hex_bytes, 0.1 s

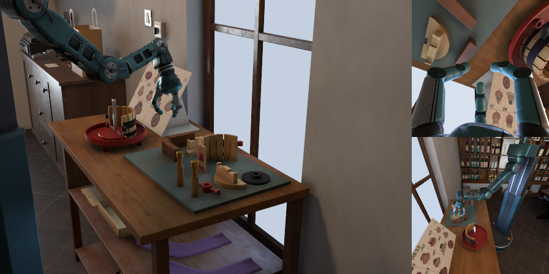R -142 516 1720, -3 97 23, -65 -20 73, 45, tips 0 -31 153, 27 15 152, -27 16 152. Base. Camera 678, 0 34 94, 100 0 0

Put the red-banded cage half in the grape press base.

8206DB7FF8727E97F9B10800800800800800800800800800800800800
